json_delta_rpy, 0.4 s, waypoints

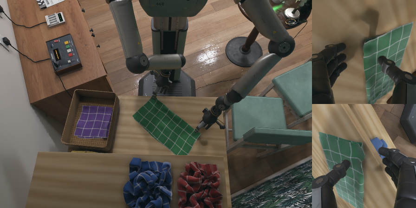R 308 -69 781, 41 -27 -87, -72 49 -49, 65, tips 0 -38 145, 23 36 147, 0 45 147, -23 52 147. L 524 184 781, 31 -36 -88, 57 -66 48, 64, tips 0 38 145, 23 -43 147, 0 -44 147, -23 -43 147. Base. Camera 873 -38 2008, -38 -3 -93, -2 100 -3

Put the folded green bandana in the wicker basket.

{"right": {"position": {"x": -2.7, "y": 3.2, "z": 33.0}, "rotation": {"roll": 6.0, "pitch": 10.0, "yaw": 8.2}, "grip": 0.44, "thumb": {"thumb_x": 0.0, "thumb_y": -0.2, "thumb_z": -0.1}, "index": {"index_x": 0.0, "index_y": 1.0, "index_z": -0.1}, "middle": {"middle_x": 0.0, "middle_y": -9.6, "middle_z": -1.1}, "ring": {"ring_x": 0.0, "ring_y": -16.4, "ring_z": -1.0}}, "left": {"position": {"x": -7.2, "y": 3.3, "z": 34.9}, "rotation": {"roll": 8.7, "pitch": 7.8, "yaw": 17.5}, "grip": 0.44, "thumb": {"thumb_x": 0.0, "thumb_y": -0.3, "thumb_z": -0.2}, "index": {"index_x": 0.0, "index_y": 6.7, "index_z": -0.6}, "middle": {"middle_x": 0.0, "middle_y": 7.5, "middle_z": -1.1}, "ring": {"ring_x": 0.0, "ring_y": 7.0, "ring_z": -1.0}}, "base": {"forward": 0.1, "left": -0.1, "turn_left": 0.0}}
